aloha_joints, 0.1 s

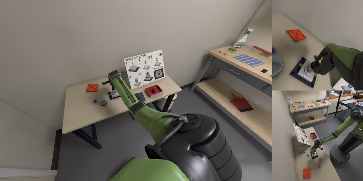R joints 39 8 69 -71 10, 687 -243 953, 0 0 -100, 97 -22 0, 11, tips 12 29 125, 17 64 126, 7 44 70, -10 42 62. Torso joints 791. Head -38 48. Camera 112 -49 1544, 53 -41 -74, -62 -79 0
[0.674, 0.138, 1.207, -1.247, 0.175, 0.11, 0.012, 0.029, 0.125, 0.017, 0.064, 0.126, 0.007, 0.044, 0.070, -0.010, 0.042, 0.062, 0.791, -0.664, 0.838]

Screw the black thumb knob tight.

[0.674, 0.138, 1.209, -1.248, 0.175, 0.00, 0.017, 0.029, 0.125, 0.015, 0.065, 0.126, 0.007, 0.044, 0.069, -0.010, 0.042, 0.062, 0.791, -0.661, 0.838]
